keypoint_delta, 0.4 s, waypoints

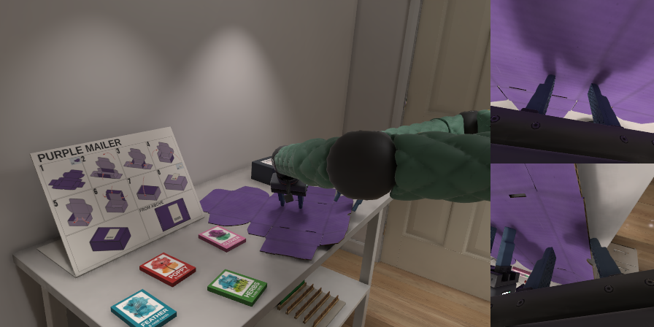R 336 477 1110, -44 87 -23, 88 37 -31, 52. L 173 507 1164, 19 86 47, -94 4 33, 50. Base. Camera 1347, 1 31 95, 100 -4 0

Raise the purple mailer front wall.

R462485522508495482467484496 L502508501499503498508500495 B500500500
